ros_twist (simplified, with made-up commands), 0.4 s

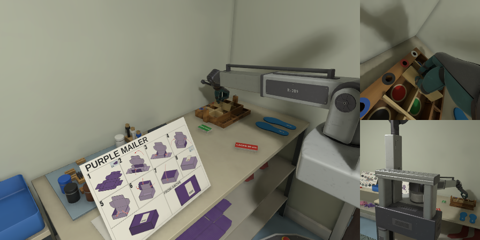R 818 -293 74, 1 2 -100, 14 -99 -2, 0, tips 18 44 117, 22 60 122, 4 58 121, -9 31 79, -18 32 71. Base. Camera -43 835 675, 66 -60 -46, -68 -73 -2

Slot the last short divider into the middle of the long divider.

twist: {linear: {x: -0.001, y: 0.027, z: -0.021}, angular: {x: -0.48, y: 0.01, z: 0.00}}
gripper: {position: 0.000}
thumb: {thumb_x: 0.000, thumb_y: 0.000, thumb_z: 0.000}
index: {index_x: 0.000, index_y: 0.000, index_z: 0.000}
middle: {middle_x: 0.000, middle_y: 0.000, middle_z: 0.000}
ring: {ring_x: 0.000, ring_y: 0.000, ring_z: 0.000}
little: {little_x: 0.000, little_y: 0.000, little_z: 0.000}
cmd_vel: {linear: {x: 0.000, y: 0.000}, angular: {z: 0.000}}
